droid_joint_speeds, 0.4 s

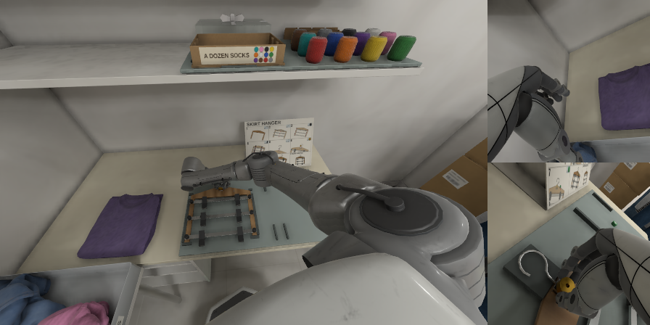R joints 56 19 -78 63 53 -105 163, 647 -178 804, 0 0 -100, -25 -97 0, 19, tips 16 32 134, 28 65 135, 6 69 136, -11 46 60. L joints 1 76 13 136 65 -82 42, 496 450 1171, 0 0 -100, -100 0 0, 104, tips 9 10 133, 25 -112 135, 6 -113 135, -11 -113 131. Torso joints 835. Base. Head -29 46. Camera 127 -37 1535, 61 -34 -72, -48 -88 0

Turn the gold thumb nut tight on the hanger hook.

[0.00, 0.00, 0.00, 0.00, 0.00, 0.00, 0.00, 0.70, -0.003, -0.020, 0.000, 0.000, 0.025, 0.001, 0.000, 0.020, 0.000, 0.000, -0.003, 0.008, 0.01, 0.00, -0.01, 0.00, 0.00, 0.00, 0.00, 0.00, 0.000, 0.000, 0.000, 0.000, 0.000, 0.000, 0.000, 0.000, 0.000, 0.000, 0.000, 0.000, 0.000, 0.000, 0.000, 0.000, 0.00, 0.00]
